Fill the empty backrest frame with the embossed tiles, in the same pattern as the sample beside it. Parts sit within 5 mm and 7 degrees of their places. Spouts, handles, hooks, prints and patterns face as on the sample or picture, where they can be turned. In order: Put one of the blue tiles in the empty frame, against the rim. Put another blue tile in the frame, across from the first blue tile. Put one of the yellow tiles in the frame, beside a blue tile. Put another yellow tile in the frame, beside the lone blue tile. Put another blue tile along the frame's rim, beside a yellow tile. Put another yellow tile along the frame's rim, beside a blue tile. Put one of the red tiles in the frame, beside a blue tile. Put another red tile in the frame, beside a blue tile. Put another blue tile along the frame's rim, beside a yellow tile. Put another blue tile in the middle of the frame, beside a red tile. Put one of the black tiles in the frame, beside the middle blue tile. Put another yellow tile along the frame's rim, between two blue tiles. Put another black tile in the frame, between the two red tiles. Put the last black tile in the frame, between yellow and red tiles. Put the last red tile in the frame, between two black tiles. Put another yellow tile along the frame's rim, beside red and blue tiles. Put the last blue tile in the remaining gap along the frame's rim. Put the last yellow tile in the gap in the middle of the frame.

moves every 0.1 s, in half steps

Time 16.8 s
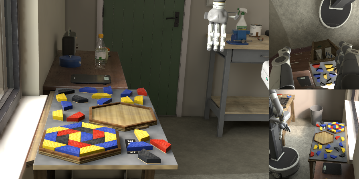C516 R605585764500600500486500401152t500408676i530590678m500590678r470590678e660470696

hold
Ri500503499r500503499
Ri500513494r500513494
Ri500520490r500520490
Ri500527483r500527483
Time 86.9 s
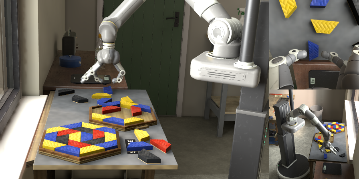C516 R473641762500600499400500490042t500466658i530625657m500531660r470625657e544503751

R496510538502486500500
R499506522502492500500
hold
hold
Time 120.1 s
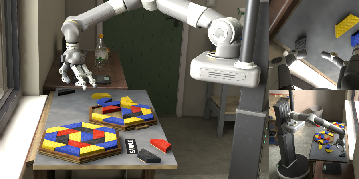C516 R432639741501600499575499433043t500466658i530624657m500532660r470624657e522531746

R432512550502518502500
R451510534502514502500
R471508520
R486502509502502502500
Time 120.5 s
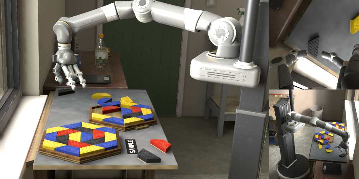C516 R421642749501600499568499426043t500466658i530624657m500532660r470624657e515545740

hold
hold
hold
R500516500
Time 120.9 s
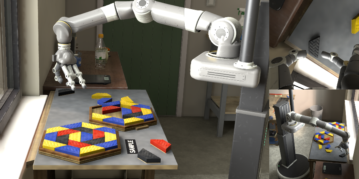C516 R420642750500600500567500426043t500466658i530624657m500532660r470624657e515545740

R498530500
R498538500
R498534500t500506500m500496500
R500522500m500495500
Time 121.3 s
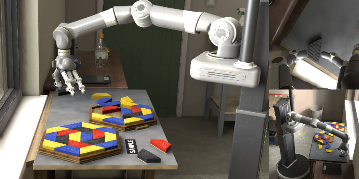C516 R420649750501600500567499426039t500468658i530624657m500530660r470624657e514550739

R502510500t500506500m500495500
Rm500495500
R500500500t500498500m500499499
Rt500499499i500497502m500497498r500497503
Ri500495504r500495505
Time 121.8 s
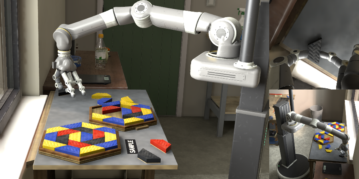C516 R420650750500600500567500426034t500470658i530623658m500527660r470624658e514551739

R500498500t500502499i500493505r500493506
R500492500i500494505m500498500
R502482500500502500500i500495504r500498502
R505470497500504500500i500496503r500497502
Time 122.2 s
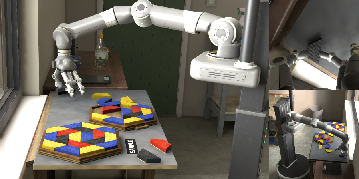C516 R420649750500600500567500426033t500470658i530617663m500527660r470617663e514549740

R512462490500506500500e513462515
R528458477500512500500r500498501
R544460467500518500500r500498501
R561466454500526500500
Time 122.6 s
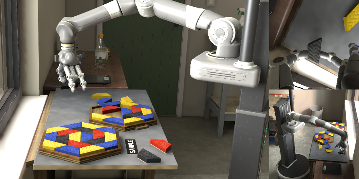C516 R426640745500600500560500420033t500470658i530614666m500527660r470614665e519536744

R572478444500532500500
R577488439498534500500
R579496438498534498500e534440505
R579500438498534498500
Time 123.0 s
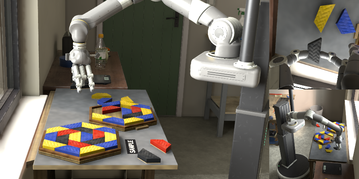C516 R442637732499600501538501407033t500470658i530614666m500527660r470613666e528519746

R577502437498534498500
R579500438498534498500
R579500440498534498500
R577500439498534500500
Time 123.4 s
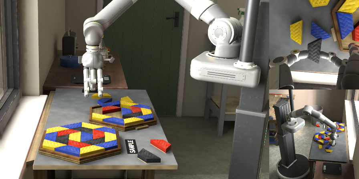C516 R460637718500600500512500401033t500470658i530614666m500527660r470613666e533507742

R577498439500534500500
R577498437500534498500
R577500437498534498500e519464471
R579504440498534498500
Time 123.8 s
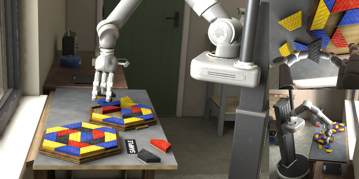C516 R477637704500600501486500401033t500470658i530614666m500527660r470613666e538497735

R576506441498534500500
R569508446498530500500
R559510454500526498500
R542510468500518498500
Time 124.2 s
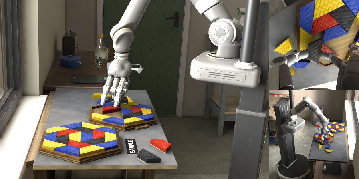C516 R491639693500600500466500406033t500470658i530614666m500527660r470613666e540490726

R525508481498512500500
R510504492
R502500498
hold
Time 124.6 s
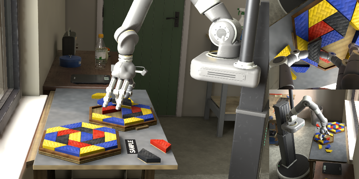C516 R495640689500600500458500409033t500470658i530614666m500527660r470613666e540490723

hold
R500508500
R500516500
R500518500
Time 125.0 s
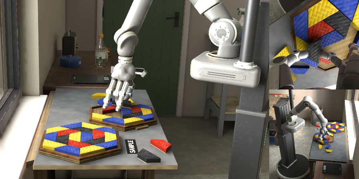C516 R495642689500600499459499409033t500470658i530614666m500527660r470613666e539491723

R500516500
R500514500
R500512500
R500508500
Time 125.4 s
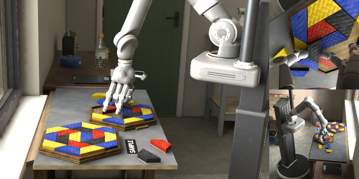C516 R495645689500600500459500409033t500470658i530614666m500527660r470613666e537493723

R500504500
hold
hold
Rm500498500
R500502500t500501500m500499500
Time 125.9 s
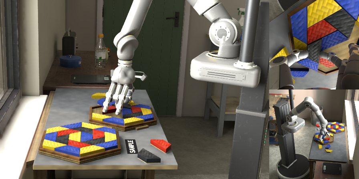C516 R495646689500600500459500409033t500470658i530614666m500527660r470613666e536493723

Rt500499500m500501500
R500498500t500497500m500502500
R502490500t500496500m500504500
R503484497i500505496m500505500r500506496
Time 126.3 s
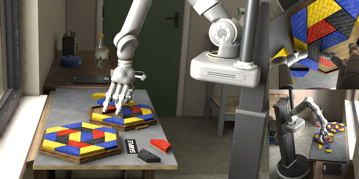C516 R495645689500600500459500409037t500468658i530614666m500528660r470613666e537492723

R504478482500502500500i500508494r500509494
R506474464500504500500i500509493r500509493
R511478439500508500500
R518484420500510500500i500504497r500503497
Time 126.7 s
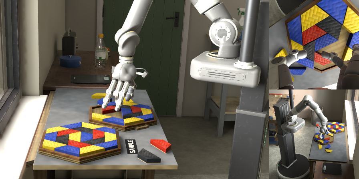C516 R497640681500600499455499410042t500466658i530622659m500532660r470622659e539489718

R521490406500512500500r500502498
R522496400498512500500e485502446
R520500398498512500500e483506445
R521502396498512502500e487508438
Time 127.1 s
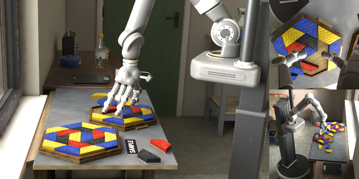C516 R501639660500600499447499415043t500466658i530625657m500532660r470624657e536489705

R521500396498512502500
R522498398498512500500
R522498398498512500500
R522500398498512502500
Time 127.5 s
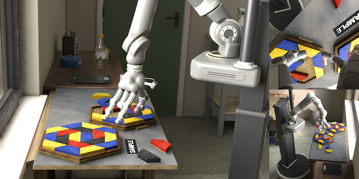C516 R506639637499600499439498421043t500466658i530625657m500532660r470624657e534491691

R521500396498514502500
R521500396498514502500
R520500398498512502500
R522500398498512502500
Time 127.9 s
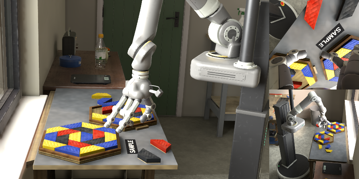C516 R510639614498600498431497428043t500466658i530625657m500532660r470624657e534495675

R522498398498512502500
R522500398500512502500
R520502398498512502500e504532437
R520506400498512502500e503536439
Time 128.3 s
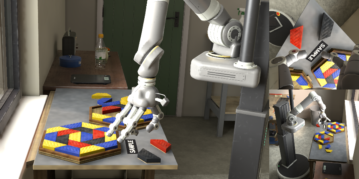C516 R515639591497600498424496435043t500466658i530625657m500532660r470624657e535501661

R518510408498510502500
R517512422498508502500
R512510447498506502500
R507506469498504502500
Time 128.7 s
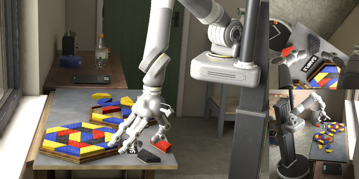C516 R518642574496600497420496440043t500466658i530625657m500532660r470624657e537508649

R503502486
hold
hold
hold
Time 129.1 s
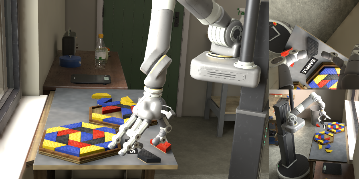C516 R518642572496600497420495441043t500466658i530625657m500532660r470624657e537509648

hold
R499514504500498500500
R499530506
R499536506500498500500
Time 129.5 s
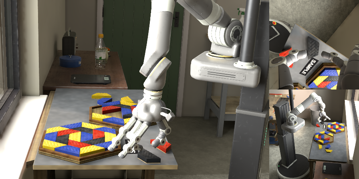C516 R518645573496600497420495440043t500466658i530625657m500532660r470624657e536511647

R499532504t500505500m500495499
R500522502t500506500
R500512500m500495500
Rt500504500m500495500
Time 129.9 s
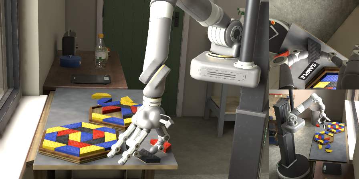C516 R518651573496600497420495440034t500470658i530625657m500528660r470624657e535514646

Rt500499500m500499500
Ri500497502m500498499r500496504
Rt500501499i500496504m500497499r500494505
Ri500496504r500493506
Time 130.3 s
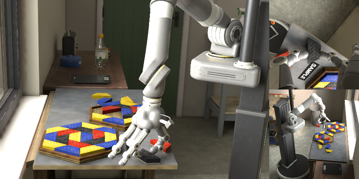C516 R518650573496600497421495440033t500470658i530622660m500527660r470620661e536514646

R502498500i500493505r500496503
R502494500i500497502r500496503
R500488500
R500482502i500504497r500496502
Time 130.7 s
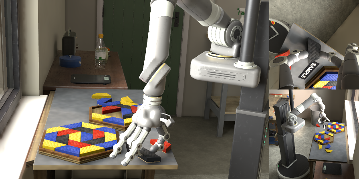C516 R518649573496600497421495439033t500470658i530613667m500527660r470615665e536513646

R496474507
R493464515500502500500
R484460533500506500500
R478462553500510500500
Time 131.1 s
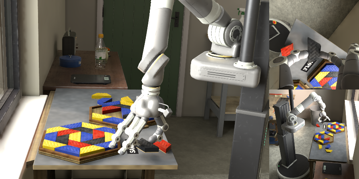C516 R516641578495600497419494442033t500470658i530617664m500527660r470613666e537507651

R470468573500512500500
R465478586500514498500
R461490594502516498500
R459498595502518500500e489478557
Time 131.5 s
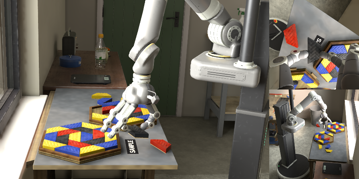C516 R508637597495600497413495452033t500470658i530617664m500527660r470613666e536499663

R460500596500518500500e489480559
R460500596500516498500
R459500593502516498500
R459500593502516500500
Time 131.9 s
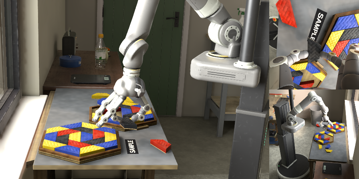C516 R499637618495600498407495463033t500470658i530617664m500527660r470613666e535495675

R461500594500516500500
R461498594500516500500
R460500596502516500500
R459500593502516500500
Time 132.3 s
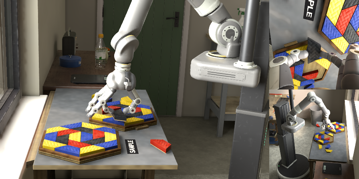C516 R490637639495600499403495475033t500470658i530617664m500527660r470613666e534492686

R461502594500518500500
R461506592500516500500
R465510584500514500500
R470512571500514500500
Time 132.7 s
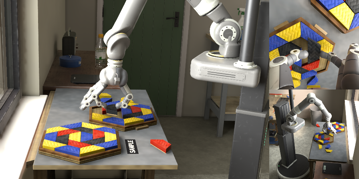C516 R483639657495600499401495485033t500470658i530617664m500527660r470613666e533492697

R479510551502510500500
R485506530
R493502513
hold
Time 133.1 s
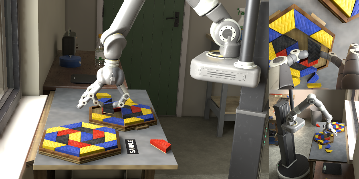C516 R480640665495600500401495490033t500470658i530617664m500527660r470613666e532493700

hold
hold
R502508500
R502516500
R502518500498502500500
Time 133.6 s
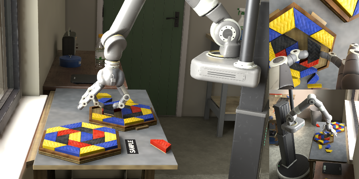C516 R480642665495600500401495490033t500470658i530617664m500527660r470613666e531494700

R500518500
R498520500500500500500
R494520499
R496514499t500501500m500499500
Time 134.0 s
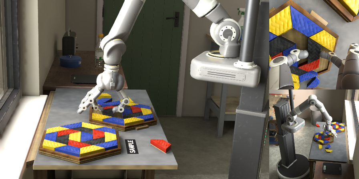C516 R479646665495600500401495490033t500470658i530617664m500527660r470613666e529497699

R498508500t500499500i500501500m500501500
R498502500t500497500m500502500
Rt500496500m500504500
Rm500504500r500501500
